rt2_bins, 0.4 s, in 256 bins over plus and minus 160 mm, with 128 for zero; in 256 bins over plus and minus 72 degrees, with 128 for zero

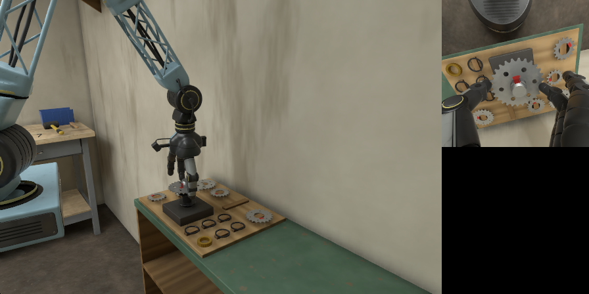R 531 23 125, 1 9 -100, 12 99 9, 97, tips 0 -61 176, 30 100 173, 0 60 178, -30 110 169. Camera 205 -837 505, 45 85 -28, 88 -47 -2

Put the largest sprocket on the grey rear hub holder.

0 129 128 120 129 128 128 117 128 127 128 128 128 128 128 129 128 128 128 128
